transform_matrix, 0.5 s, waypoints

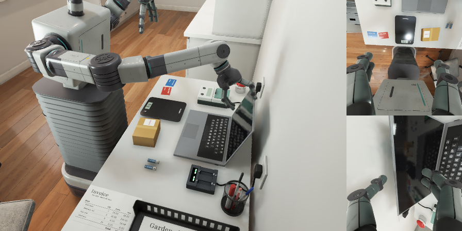R 855 -135 1003, 61 -5 -79, -79 -4 -61, 75, tips 0 -47 145, 12 45 146, -12 46 147. L 415 12 1216, 0 0 -100, 0 -100 0, 126, tips 0 75 145, 12 -74 147, -12 -74 147. Camera 796 -931 1545, -21 74 -64, 96 27 0
right matrix: -0.004 -0.793 0.609 0.855 -0.998 -0.036 -0.054 -0.135 0.065 -0.608 -0.791 1.003; gripper: 0.075; thumb: 0.000 -0.047 0.145; index: 0.012 0.045 0.146; middle: -0.012 0.046 0.147
left matrix: 1.000 0.000 -0.001 0.415 0.000 -1.000 0.001 0.012 -0.001 -0.001 -1.000 1.216; gripper: 0.126; thumb: 0.000 0.075 0.145; index: 0.012 -0.074 0.147; middle: -0.012 -0.074 0.147

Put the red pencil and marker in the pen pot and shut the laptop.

right matrix: -0.001 -0.791 0.612 0.884 -1.000 -0.004 -0.006 -0.121 0.007 -0.612 -0.791 0.983; thumb: 0.000 -0.047 0.146; middle: -0.012 0.045 0.146
left matrix: 1.000 0.000 -0.001 0.415 0.000 -1.000 0.002 0.012 -0.001 -0.002 -1.000 1.216
